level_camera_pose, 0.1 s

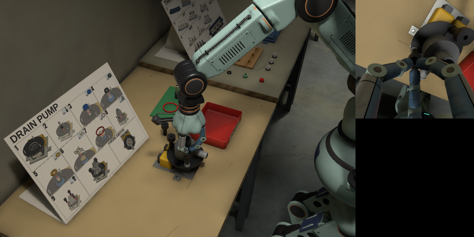R 34 843 845, 0 100 0, 42 0 91, 8, tips 0 -12 147, 10 6 146, -10 6 146. Base. Camera 976, 0 65 76, 100 -1 0
R508711461500600500542500591008t500500500i500500500m500500500 B500500500

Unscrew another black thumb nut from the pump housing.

R508711461500600501581500558008t500499501i500500501m499500501
